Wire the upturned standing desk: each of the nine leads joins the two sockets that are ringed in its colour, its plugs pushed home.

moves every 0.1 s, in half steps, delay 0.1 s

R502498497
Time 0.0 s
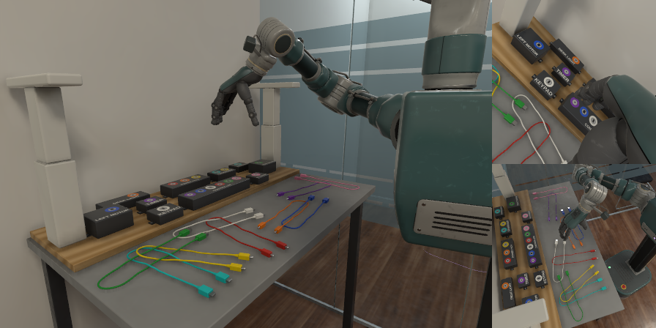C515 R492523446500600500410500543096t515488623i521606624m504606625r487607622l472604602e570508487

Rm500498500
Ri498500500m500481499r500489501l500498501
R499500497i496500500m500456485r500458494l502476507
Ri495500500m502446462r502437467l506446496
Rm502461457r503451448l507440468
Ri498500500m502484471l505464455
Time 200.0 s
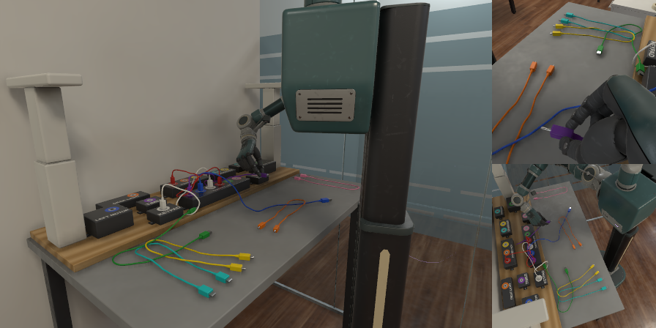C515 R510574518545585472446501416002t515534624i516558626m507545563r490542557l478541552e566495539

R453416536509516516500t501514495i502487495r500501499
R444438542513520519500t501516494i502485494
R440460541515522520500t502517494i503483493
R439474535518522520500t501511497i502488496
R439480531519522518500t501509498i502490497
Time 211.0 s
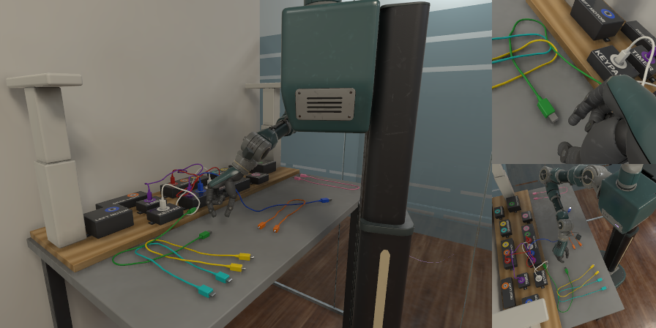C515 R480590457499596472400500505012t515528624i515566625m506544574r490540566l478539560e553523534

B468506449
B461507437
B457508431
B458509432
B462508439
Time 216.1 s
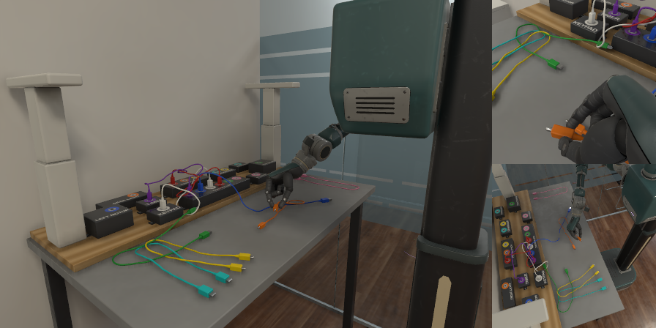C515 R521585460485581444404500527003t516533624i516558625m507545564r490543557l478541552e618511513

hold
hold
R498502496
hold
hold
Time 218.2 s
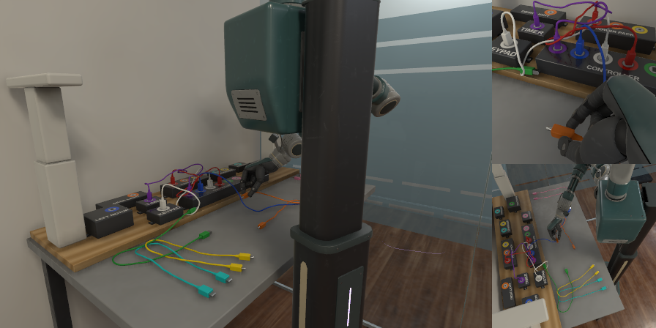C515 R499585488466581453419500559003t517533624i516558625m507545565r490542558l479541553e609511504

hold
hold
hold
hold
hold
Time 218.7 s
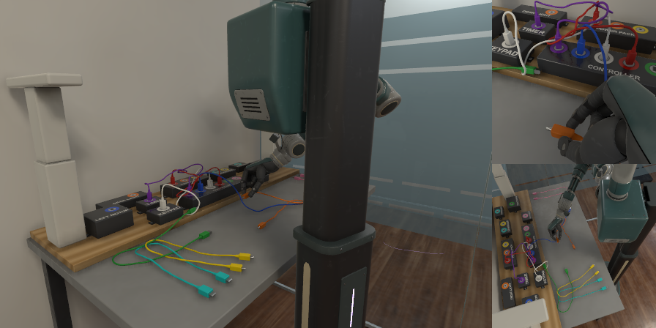C515 R499585487466581453419500558003t517533624i516558625m507545565r490542558l479541553e609511504

R495478504509488494500
R489458509520478489500
R486450517524472487500i501494498
R487456518524470487500i501495498
R488456524522470489500
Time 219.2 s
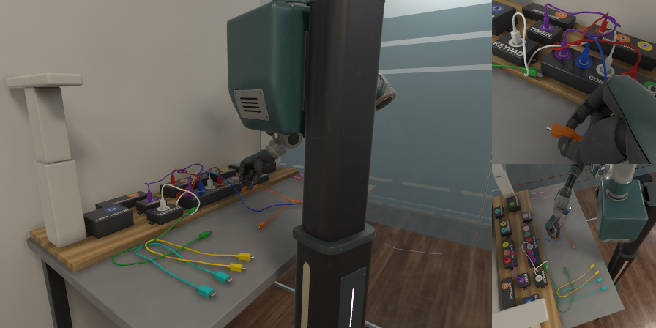C515 R498579490477588458412500548003t517533624i516558625m507545565r490542558l479541553e606506508

R487460525524470490500
R484464530525470493500
R481466531525470493500
R479468534525472493500
R479470534525472495500
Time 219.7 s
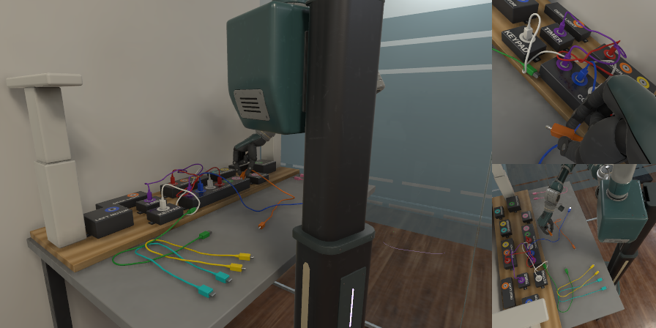C515 R495570498494596475403500523003t517533624i516558624m507545565r490542558l479541553e599497514

R477472537526470498500
R475474536526470498500
R471476538527472499500
R468480539526472501500
R464482538525470503500e470482515
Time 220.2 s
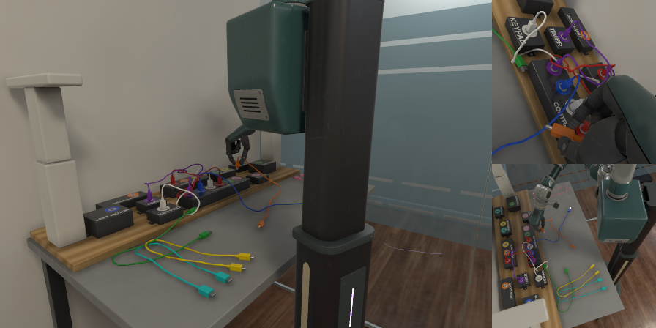C515 R490564508500600494400500499003t517533624i516558624m507545565r490542558l479541553e592493519

R463484540527470504500
R461488539525472505500
R458490536524472507500
R456492535526470508500
R453494533525470510500i500496499
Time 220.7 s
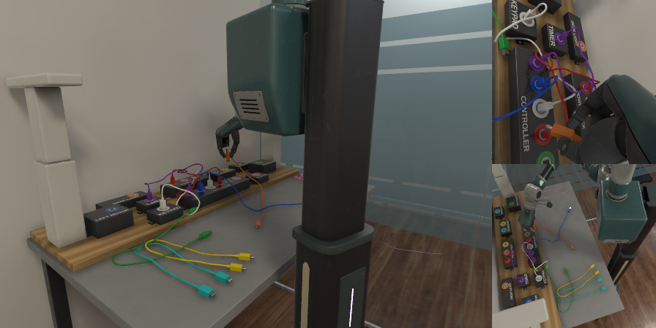C515 R481560520495599517404500473003t517533624i516558624m507545565r490542558l479541553e583490523

R451498529524472512500
R451500529524472512500i501495499
R449502528524470512500
R446504526522470513500e464516507
R445508523520470516500e465522505
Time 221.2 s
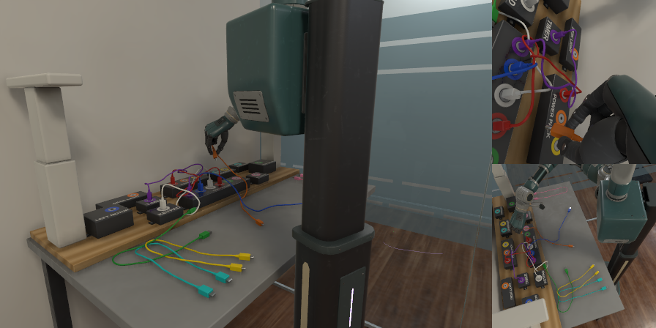C515 R468559530480592534414500449003t517533624i516558625m507545565r490542558l479541553e574492525

R445510520520470516500
R445512516519472518500
R443512512519472518500
R445516508518470520500t500505499
R445518508518470520500t500504499
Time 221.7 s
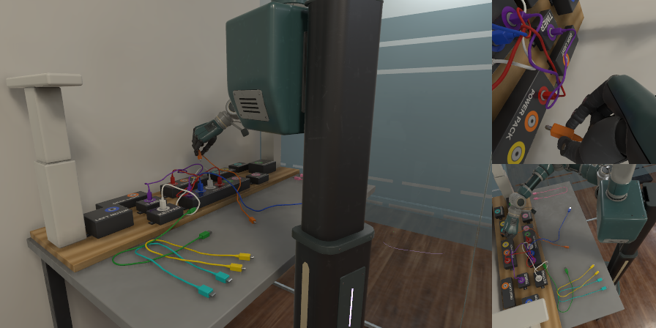C515 R451561537455579542432500427003t517533624i516558625m507545565r490542558l479541553e565501526

R451524505515472520500
R453526501513474519500
R465542498510480514500
R478554497508486510500
R491554496
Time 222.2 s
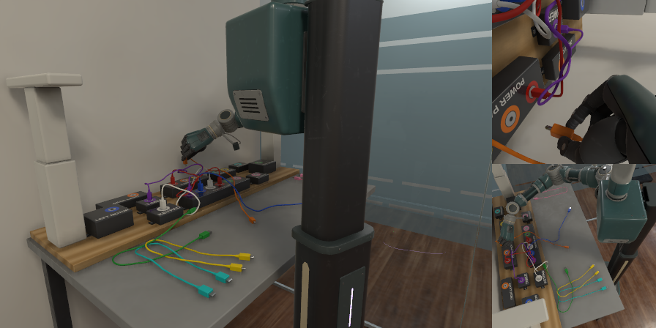C515 R438568539434565537451500413003t517533624i516558625m507545565r490542558l479541553e556518522

R498540496e486524488
R501520498
hold
R499500497
hold
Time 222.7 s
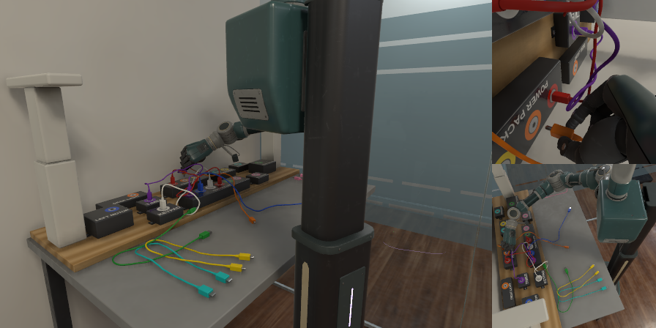C515 R436577539431563536453500412003t517533624i516558625m507545565r490542558l479541553e553525519

hold
hold
R501496496
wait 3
R509508494508500510500
R516516494515500517500
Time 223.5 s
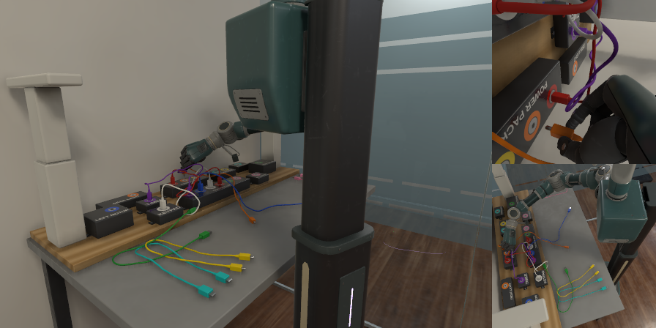C515 R436576539431562537453500412003t517533624i516558625m507545565r490542558l479541553e554524519

R518520495511500515500t500505499
R505514496t498505499i500496499
R497512498
R492506497
R492504497
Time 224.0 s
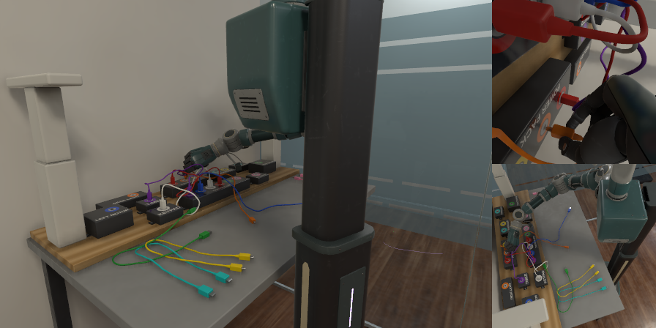C515 R439580539426554540453502412003t516534624i516558625m507545565r490542558l479541553e558531515

R492502497
R494502498
R494502498
R498504496
R502502497
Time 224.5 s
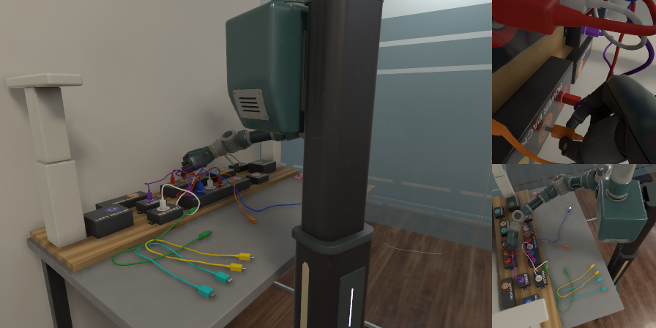C515 R437581539426554540453502412003t516534624i516558625m507545565r490542558l479541553e556532515

R504504498
R503504499
R501504498t501506499i501494498
Rt501507498i501492498
Rt501508498i502491497m500500499r500501499l500500499
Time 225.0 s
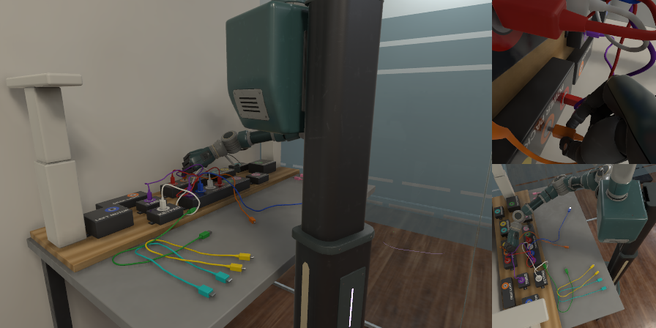C515 R437582539426553540453502412002t515534624i516558625m507545565r490542558l478541553e556532514

Rt501510497i502489496
R501502498501500498500t502514495i503485494
R502508501501496498500t503526489i504475488
R504514505501490498500t505534483i507466481
R505518506498480499500t505534483m500500499r500500499
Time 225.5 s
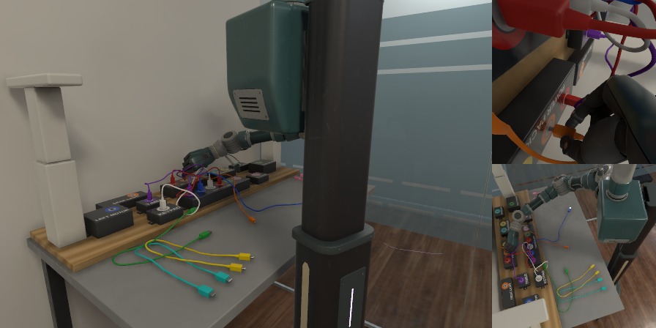C515 R437582539425554539455502411000t515536623i517558625m507545564r490543557l478541552e556532514

R506518509499472497500
R505520511501466498500
R505520511501462498500t506533483i507465480
R503520509499460497500
R502518508499462497500
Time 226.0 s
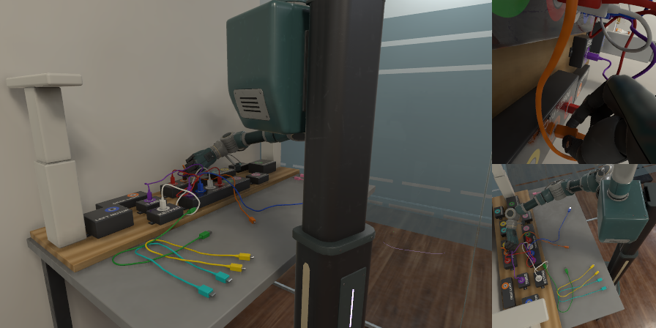C515 R438584540417553519478502402000t513537623i516558625m507545563r490543556l478541551e546533513

R502516504501476496500
R503514499502490497500
hold
hold
R503510499t507533484i507465481
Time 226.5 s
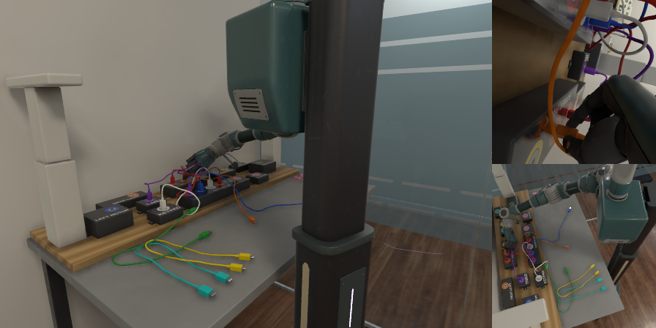C515 R437584541415553504497502400000t512537623i516558625m507545563r490543556l478541551e533530512

R501504498t506524490i505474488m500500502r500500501l500500501
R502496497t503504498i501493497m500497504r500497503l501497503
R507488497t502491501i499507500m500499509r500499505l500499504e519492511
R517468497t501489501i499510500r500499504l500499504e538486519
R528446498500502500500t501489501i499510500m499501505r500500503
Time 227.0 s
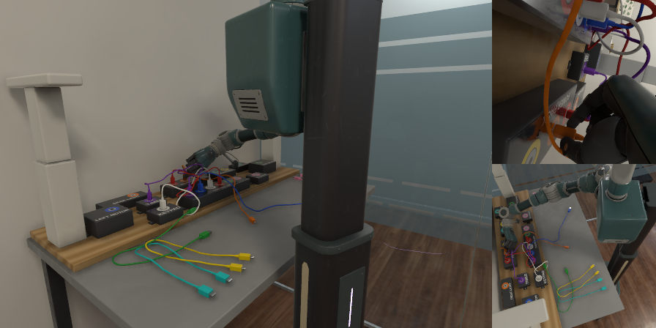C515 R438583541416554504497502400005t515532623i515562625m507543570r490541561l478539555e535529513

R538434497501504498500t500495501i500504500r500500502l501500502
R542434500499510497500t500499500m500500502r500500502l501500502
R538446505499520494500t500501500r500500502
R533464508498528492500i500499500m500500501r500500502l500500502
R533478508500534490500r500500502e569478509
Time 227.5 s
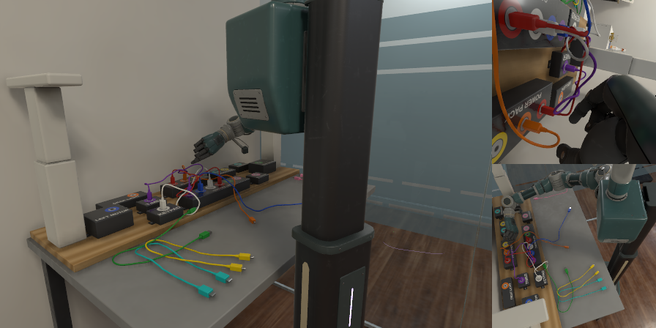C515 R448568542419557513486502401015t515525624i515568625m506543574r490541564l479539558e555525519

R535484510498540489500e569474506
R538488512495542489500e564474503
R541490511495542489500e560472501
R545494509495542489500e558466501
R549492507495542489500
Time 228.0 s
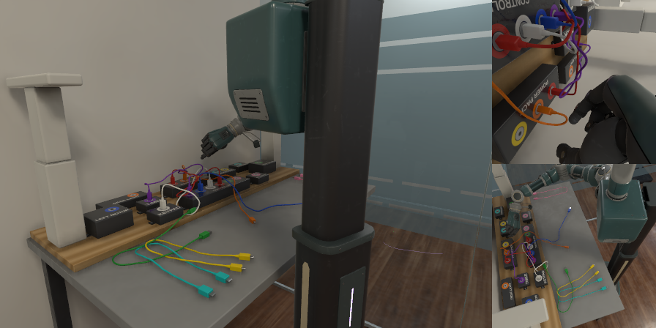C515 R459565546434565537452502412015t515526624i515568625m506543574r490541566l478539559e572518520

R554492506492542490500
R555494504492542490500
R558496504491542492500
R560496501489542492500
R566498497489544492500
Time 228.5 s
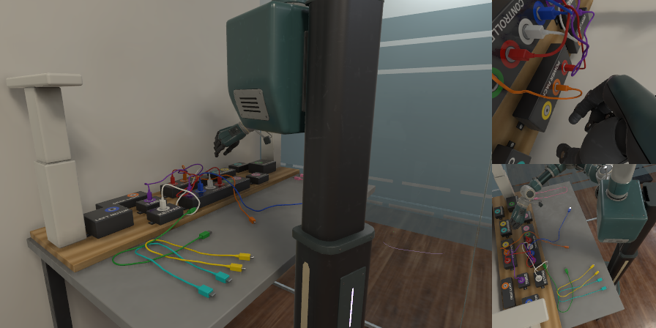C515 R474565548457573553423502436015t515526624i515568625m506543574r490541566l478539559e586507519

R567498495489544492500
R566500492489544495500
R567502491489544495500
R571502489488542496500
R572502487488542496500
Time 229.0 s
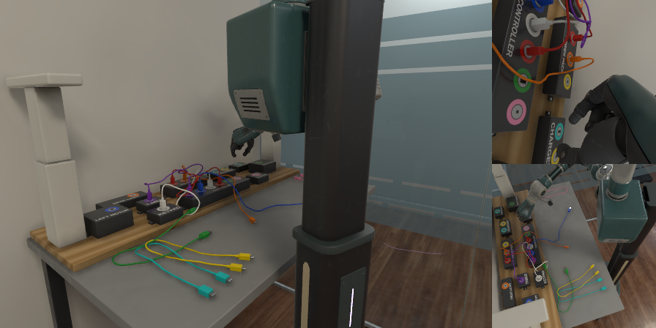C515 R493565547483581556405501469015t515526624i515568625m506543574r490541566l478539559e599503514

R572504484487544498500
R571504481488544499500
R574506478488542499500
R573506475487542501500
R573508475486542503500
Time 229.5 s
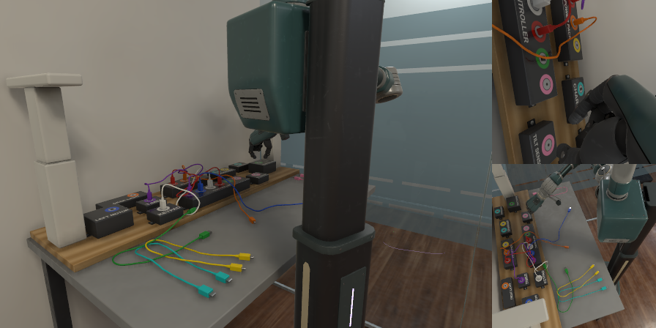C515 R511567543502587550400501503015t515526624i515568625m506543574r490541566l478539559e611501505

R573508473488544504500
R574510471489544502500
R572512467489542505500
R572512467489542505500
R570512466488542506500
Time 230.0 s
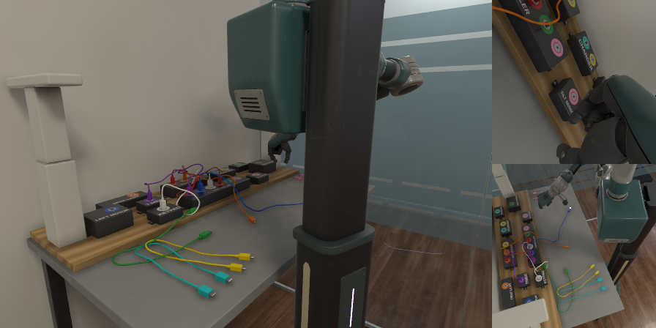C515 R533570535517592535410500544015t515526624i515568625m506543574r490541566l478539559e621495496

R570514466490542508500
R570516463490542508500
R568516462492542509500
R566516461492542509500
R568518462493542510500e520470465
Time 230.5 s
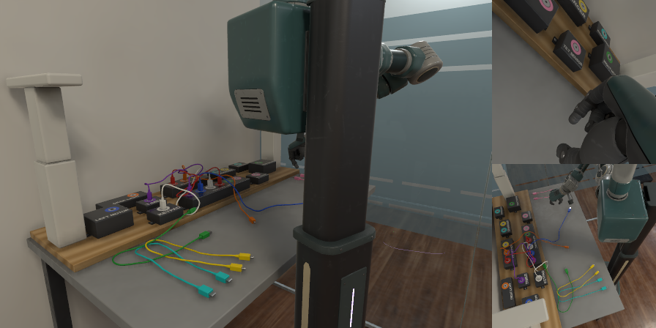C515 R551574525520596518433500574015t515526624i515568625m506543574r490541566l478539559e628485487

R568518462493542510500
R563518461495540511500
R558522462495538511500
R548534470496532509500
R535546478497522505500
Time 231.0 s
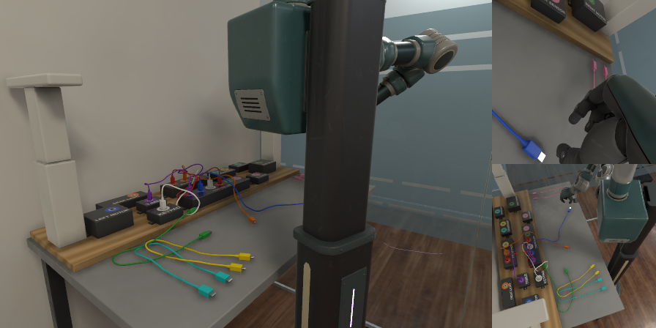C515 R567580515515599506464499593015t515526624i515568625m506543574r490541566l478539559e631478479

R518550488498512503500
R506544495
R499526497
hold
hold
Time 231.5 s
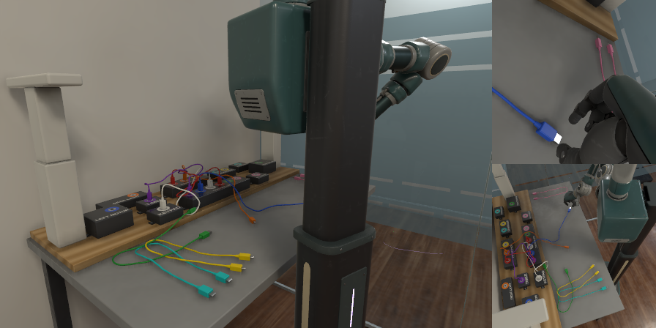C515 R571590513513599504471500596015t515526624i515568625m506543574r490541566l478539559e630482483

hold
hold
hold
R499500502
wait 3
R494506498505502486500
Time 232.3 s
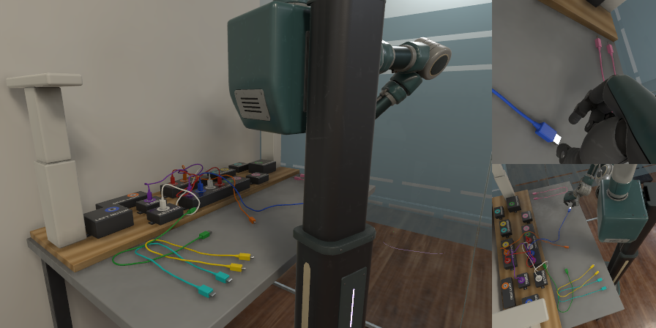C515 R571590514513599504471500596015t515526624i515568625m506543574r490541566l478539559e630483483

R488514499508502474500
R484520499509502470500
R484520499510502468500
R485520497510500468500
R485520497510500468500
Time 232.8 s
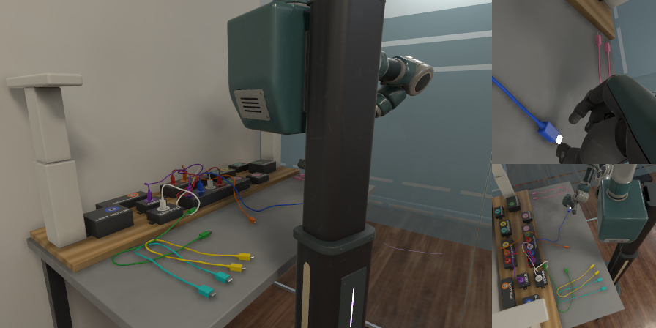C515 R569593514535593510473500596015t515526624i515568625m506543574r490541566l478539559e625494491

R485522497508502467500
R485522497508502467500
R490520498510502468500e447560531
R493520495511502471500e450552526
R497522498505500482500
